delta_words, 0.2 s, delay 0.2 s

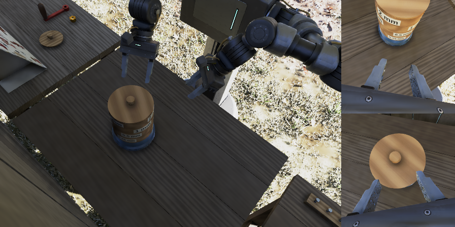R -64 672 543, -13 85 -52, -97 0 24, 68. L 119 703 525, -55 84 -6, -11 0 99, 44. Camera 1763, 6 85 52, 100 -7 0

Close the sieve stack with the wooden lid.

R right 10 up 14 away 45 tipaway 0 L right 0
